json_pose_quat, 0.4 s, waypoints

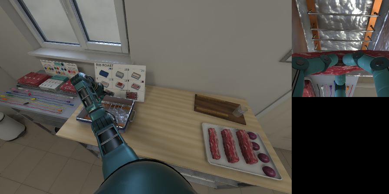R 588 333 138, 4 22 -97, -77 62 11, 18, tips 0 -14 150, 12 7 149, -22 13 153. Base. Head 0 47. Camera 110 2 699, 68 0 -73, 0 -100 0
{"arm": {"position": [0.588, 0.333, 0.138], "rotation": [0.066, -0.424, 0.898, 0.093], "gripper": 0.018, "thumb": [0.000, -0.014, 0.150], "index": [0.012, 0.007, 0.149], "middle": [-0.022, 0.013, 0.153]}, "base": [0.000, 0.000, 0.000], "head": [-0.001, 0.821]}

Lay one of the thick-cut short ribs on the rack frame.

{"arm": {"position": [0.586, 0.342, 0.136], "rotation": [0.072, -0.409, 0.904, 0.100], "gripper": 0.003, "thumb": [0.000, -0.005, 0.146], "index": [-0.001, 0.000, 0.142], "middle": [0.000, 0.000, 0.141]}}
